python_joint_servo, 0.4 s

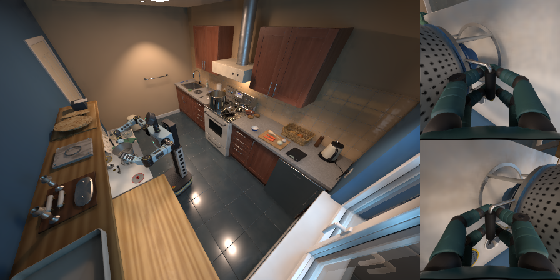R joints 66 99 -71 110 123 -72 -72, 392 -358 111, 12 54 -83, 17 82 55, 0, tips 19 -4 129, 19 4 130, -19 5 130, -19 -4 130. L joints 94 14 -98 86 -66 56 141, 443 -122 111, -12 -53 -84, 19 82 -55, 0, tips 19 4 130, 19 -4 129, -19 -3 129, -19 5 130. Torso joints 675. Base. Camera 566 1280 1330, -56 -51 -66, -67 74 0
right.servo_j([1.156, 1.720, -1.243, 1.927, 2.151, -1.253, -1.263])
right.gripper.move(0.000)
right.move_thumb(0.019, -0.004, 0.129)
right.move_index(0.019, 0.004, 0.130)
right.move_middle(-0.019, 0.005, 0.130)
right.move_ring(-0.019, -0.004, 0.130)
left.servo_j([1.645, 0.246, -1.708, 1.501, -1.143, 0.974, 2.465])
left.gripper.move(0.000)
left.move_thumb(0.019, 0.004, 0.130)
left.move_index(0.019, -0.004, 0.129)
left.move_middle(-0.019, -0.003, 0.129)
left.move_ring(-0.019, 0.005, 0.130)
torso.move(0.675)
base.move(0.000, 0.000, 0.000)

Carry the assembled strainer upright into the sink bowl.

right.servo_j([1.263, 1.665, -1.042, 1.918, 2.149, -1.497, -1.061])
right.move_thumb(0.019, 0.022, 0.111)
right.move_index(0.019, -0.034, 0.096)
right.move_middle(-0.019, -0.031, 0.099)
right.move_ring(-0.019, 0.035, 0.096)
left.servo_j([1.796, 0.252, -1.617, 1.475, -1.053, 1.147, 2.512])
left.move_thumb(0.019, -0.023, 0.110)
left.move_index(0.019, 0.032, 0.098)
left.move_middle(-0.019, 0.033, 0.098)
left.move_ring(-0.019, -0.032, 0.098)
